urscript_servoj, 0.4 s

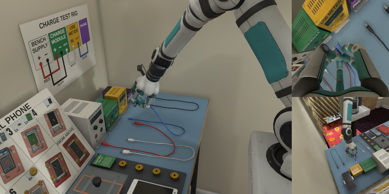R joints 38 34 101 39 25 115, 628 -343 87, 46 -4 -89, -88 10 -46, 0, tips 0 -2 128, 19 -6 147, 8 6 133, -9 9 132, -20 -6 147. Torso joints 647. Base. Camera 272 520 647, 30 -81 -50, -94 -33 -4
servoj([0.6636, 0.6012, 1.7705, 0.6876, 0.4289, 2.0066])
rq_move(254)
set_thumb([0.000, -0.002, 0.128])
set_index([0.019, -0.006, 0.147])
set_middle([0.008, 0.006, 0.133])
set_ring([-0.009, 0.009, 0.132])
set_little([-0.020, -0.006, 0.147])
set_torso([0.647])
set_base([0.000, 0.000, 0.0000])

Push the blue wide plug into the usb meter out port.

servoj([0.7516, 0.7516, 1.6495, 0.9314, 0.3824, 1.7795])
rq_move(255)
set_thumb([0.000, 0.001, 0.126])
set_middle([0.000, 0.000, 0.126])
set_ring([-0.004, 0.005, 0.127])
